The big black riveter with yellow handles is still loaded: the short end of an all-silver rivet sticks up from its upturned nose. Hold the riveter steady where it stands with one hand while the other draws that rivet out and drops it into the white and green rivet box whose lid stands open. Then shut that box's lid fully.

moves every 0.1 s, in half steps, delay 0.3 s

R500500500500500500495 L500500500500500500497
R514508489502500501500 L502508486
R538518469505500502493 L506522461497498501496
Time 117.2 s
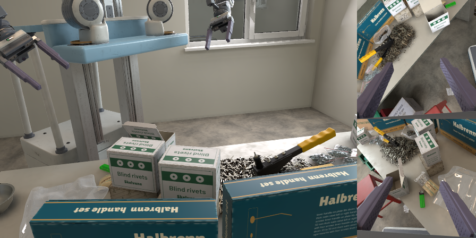C522 R418533413576559474444541428080e387425444 L533528508478562425420533551080e519421552

R568530449509500504500 L509536434497498503500
R590540435512498507495 L513550412494496504496
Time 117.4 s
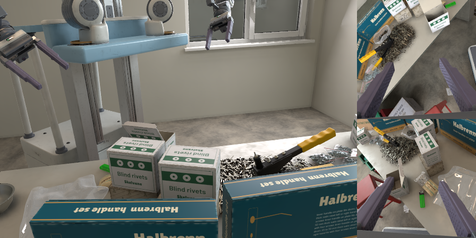C522 R418533413576559474444541428075e387425444 L533528508478562425420533551077e519421552

R604544432511498509500 L515556402494496504500
R610546433510496513494 L515560395492496503496
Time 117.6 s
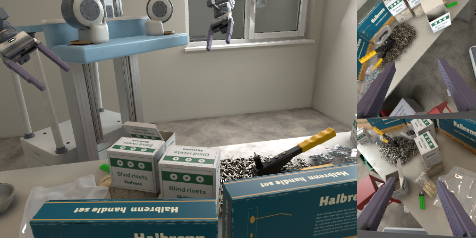C522 R421535411576560475443542429069e387426442 L534530505478561424420533550073e520422551

R617544438507494514500 L516560394492496503500
R621542444504494515495 L514560393492496503497
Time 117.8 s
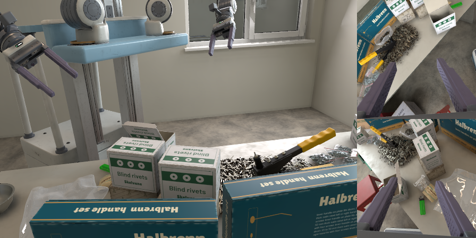C522 R429538405575562478443543430064e391427436 L535534497477560423419533549069e525425548

R625540448502494514500 L514560393493496506500
R627540455502494514495 L514560393493496506496
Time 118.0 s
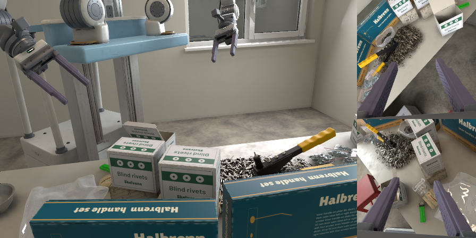C522 R438542400573566480442543430058e398428429 L536540488477558422419533548065e531430542

R629538460501494513500 L516560394492496503500
R630538468499496513495 L515560391492496503496
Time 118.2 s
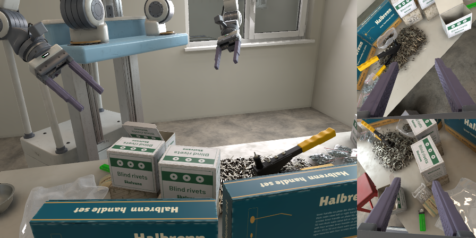C522 R449546395570569483442541430053e406430423 L538545479477556421418533546062e536435535

R633536475499498513500 L516560394492496503500
R635536481499498513494 L517560392493496506496
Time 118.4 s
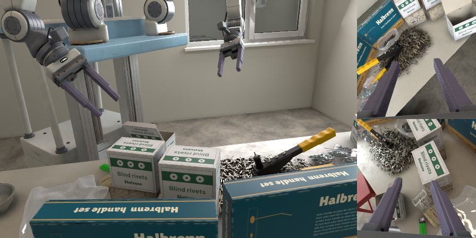C522 R459549391567572485442540429048e415431419 L539550471477554419417532545058e540441528

R636536488498500510500 L516560394494494504500
R635536496499502508496 L516558394492494503496
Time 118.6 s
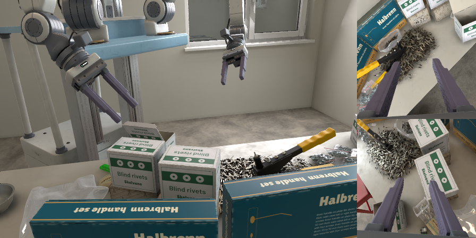C522 R470552389565575486441537428043e425433416 L540555462477553418416532544054e542447521

R634536502499504506500 L514558393492494503500
R635536511499504506495 L514558393492496503496
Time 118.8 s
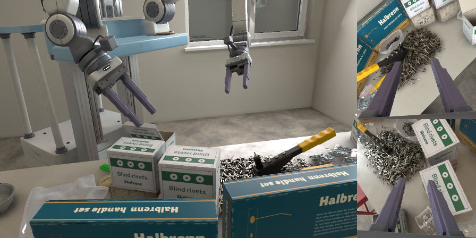C522 R481555387562577486440535428037e435435416 L542560453477551417415532542050e543454514

R634536518499506506500 L514560393493496506500
R633534526500508504495 L516560394493496506496
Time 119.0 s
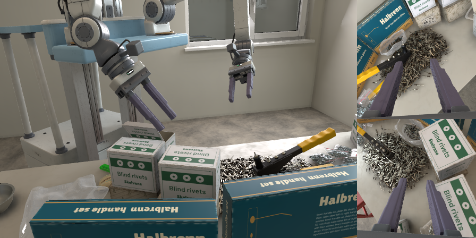C522 R493559387560579485439533428033e444437416 L543565444478549415414532540046e543460508

R630534533503508503500 L515558395494496504500
R629536539503510503497 L515558395492496503500
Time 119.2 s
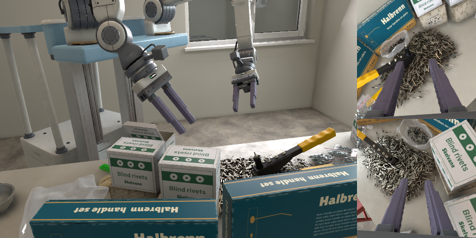C522 R504562388558580485438532429028e453440417 L544570435479547414413531539042e543467502

R616532540504510502500 L514552408494496504500
R596528536502508501500 L512544422495496502500
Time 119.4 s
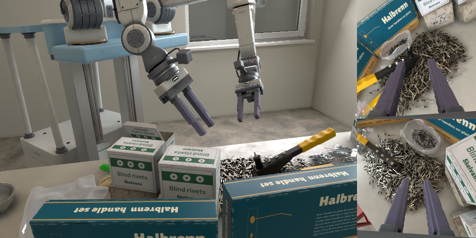C522 R515565390557581483435531430023e462443419 L546575426478545413412530537038e542475497

R565518526502506501500 L509528449
L504514471497498501497
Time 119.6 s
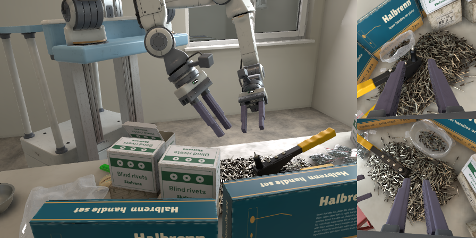C522 R526568393555582483433531432020e469447423 L547580417479543412412531536038e540483493

L504504491500498500497
hold
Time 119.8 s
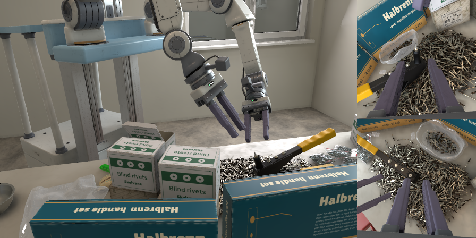C522 R533570396555582482431531434020e476450426 L548584411479541411411530535038e538490490

hold
hold
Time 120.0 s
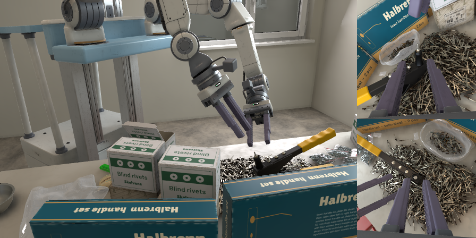C522 R536571397554582482431531435020e478451428 L548585409479541411411530534035e537493489

hold
hold
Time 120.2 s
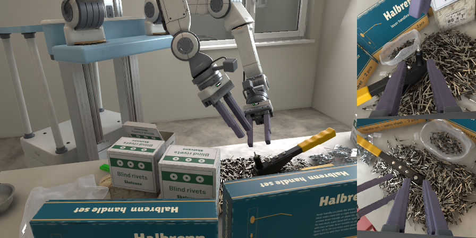C522 R536571397554582482431531435020e479451428 L548585408480541411411530534035e537493489

R507516499 L494518480
R516530498 L488532458
R522544499 L483542444
R522546499 L485534445498500499500
